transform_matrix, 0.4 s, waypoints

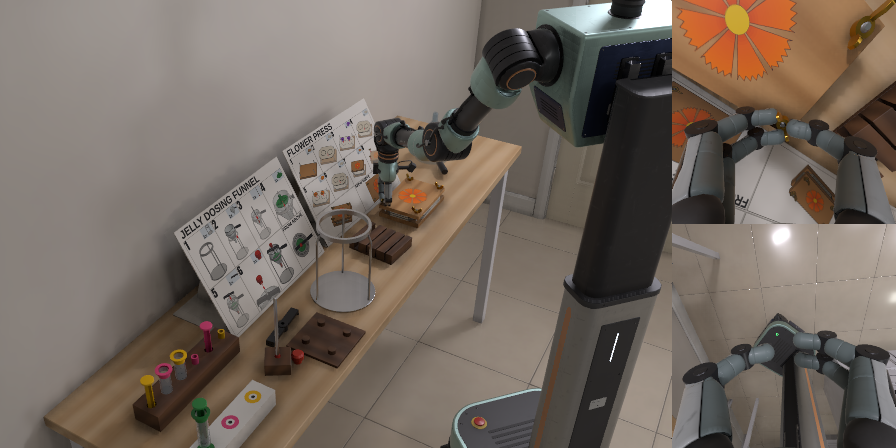R 272 -390 107, 1 2 -100, -76 -64 -2, 19, tips 0 -18 129, 12 17 130, -12 18 131. L 541 301 49, -1 0 -100, -96 26 0, 3, tips 0 11 129, 12 -13 130, -12 -5 130. Base. Camera -1192 1030 1229, 79 -26 -56, -31 -95 1
right matrix: 0.645 -0.764 0.013 0.272 -0.764 -0.645 0.017 -0.390 -0.004 -0.020 -1.000 0.107; gripper: 0.019; thumb: 0.000 -0.018 0.129; index: 0.012 0.017 0.130; middle: -0.012 0.018 0.131
left matrix: -0.263 -0.965 -0.005 0.541 -0.965 0.264 -0.002 0.301 0.004 0.004 -1.000 0.049; gripper: 0.003; thumb: 0.000 0.011 0.129; index: 0.012 -0.013 0.130; middle: -0.012 -0.005 0.130
base: 0.000 0.000 0.000

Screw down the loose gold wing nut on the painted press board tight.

right matrix: 0.645 -0.764 0.012 0.272 -0.764 -0.645 0.016 -0.390 -0.004 -0.020 -1.000 0.107; middle: -0.012 0.018 0.130
left matrix: -0.926 -0.376 -0.002 0.542 -0.376 0.926 0.005 0.302 0.000 0.005 -1.000 0.048; gripper: 0.000; thumb: 0.000 0.003 0.124; index: 0.012 -0.006 0.127; middle: -0.012 0.000 0.127
